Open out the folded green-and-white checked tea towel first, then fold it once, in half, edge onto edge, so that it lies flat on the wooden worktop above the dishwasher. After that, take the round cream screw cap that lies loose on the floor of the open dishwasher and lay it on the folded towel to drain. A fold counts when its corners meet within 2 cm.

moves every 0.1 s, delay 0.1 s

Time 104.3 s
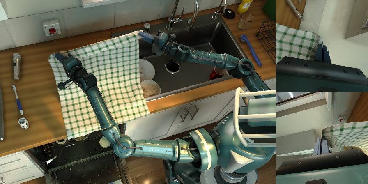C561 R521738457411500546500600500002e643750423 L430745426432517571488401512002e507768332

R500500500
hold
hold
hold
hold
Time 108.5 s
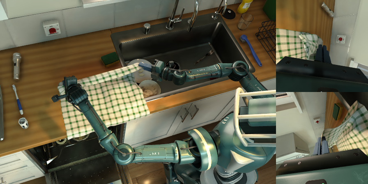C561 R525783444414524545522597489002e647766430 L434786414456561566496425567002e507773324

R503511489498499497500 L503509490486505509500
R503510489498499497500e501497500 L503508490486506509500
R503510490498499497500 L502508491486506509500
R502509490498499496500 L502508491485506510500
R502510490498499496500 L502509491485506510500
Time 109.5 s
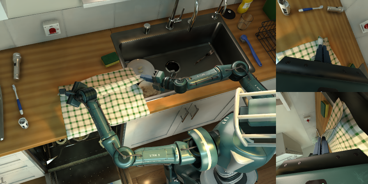C561 R528793432416537541533593484002e646765430 L437795404445573540531473591002e507773321

R502510489498499496500 L502509490485507508500
R503510489 L502509490485508507500
R502510489499500497500 L503509491485509506500
R502511488498499497500 L503509491485509506500
R502510488498499496500 L503509491485509506500
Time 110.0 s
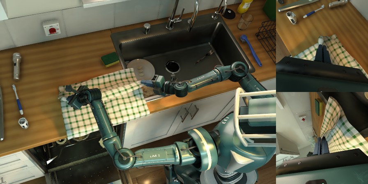C561 R530798427418542539538591482002e645766430 L439800399440574528545503589002e507773319

R502510489499499496500 L502509490485508506500
R502510489499500497500 L502509490485508506500
R502510489498500497500 L502509490485508506500
R502510489498499497500 L503509491485509506500
R502510488498499497500e496499497 L503509491485509506500
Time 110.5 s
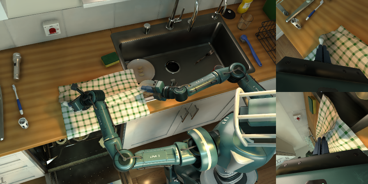C561 R531803421420548537543588480002e644767428 L440804395435574517556531577002e508774318

R502510488499499497500e497497497 L502509490485509506500
R502510488499500496500 L502508490485508506500
R502510489498500496500 L503509491485508506500
R502509490498499497500 L502508492486508505500
R502506494499499498500 L501505494491505503500
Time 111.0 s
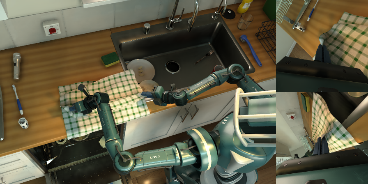C561 R532808416422552535548585479002e642767427 L442808390431571509562553558002e508774316

L500502497
hold
R500500500
hold
hold
R499492507501501502500 L498493506510495497500
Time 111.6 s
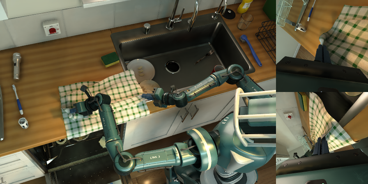C561 R532810413423555533550584478002e641767426 L442810388429570505563561549002e508774315

R498485514502501504500 L497486512519490493500
R497481519502501504500 L496483515523487491500
R497481519502501504500 L496483515523486491500e499496507
R497480518502501505500 L495483516523486490500e499495506
R497481517503501505500 L496483516524487490500
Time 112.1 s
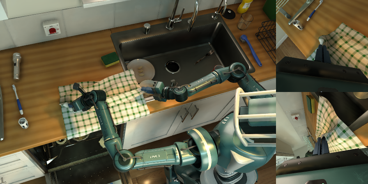C561 R531802421420548536544588480002e643766428 L441803394435574517556532576002e508774317

R497482518503501505500 L496484515524487491500
R497481518502501505500 L496484515523487491500
R498481518502501505500 L496484515523487490500
R497482517503501505500 L496484515523488488500
R496482517503502505500 L495484514523489487500
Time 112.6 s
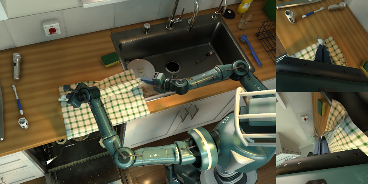C561 R529792430417539539535592483002e646764430 L438795402442574534537487592002e507772320

R496482516502502505500 L495484515522490486500
R496482516503501505500 L496484515522490486500
R497483517503501505500 L496484515523490485500
R496482517503501505500e501500500 L495484515523491485500e500496504
R496481517503501505500e499497499 L495484515522491486500
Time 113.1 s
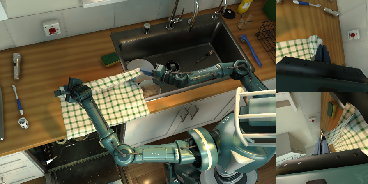C561 R527783439415530543527595487002e647763430 L436786410452569555512443582002e507772324

R495478518503501506500 L495479516523490487500
R495474519504501507500 L495477518524489489500
R495470520504501508500 L494473519524489491500
R495467521505502509500 L494470520524488493500
R495464522505502509500 L494468520522488496500
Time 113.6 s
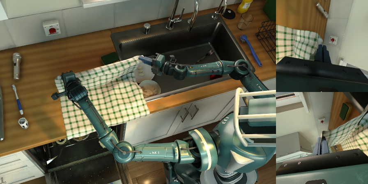C561 R524772447413519546517598491002e646762430 L433776418454553571488417554002e507771327

R494464521505501508500 L494468519519489499500
R494465519504500507500 L494468518515490503500
R495467516503500505500 L495470517511491505500
R496472515503500504500 L495475516508492506500
R496480514502500504500 L495483515506493505500
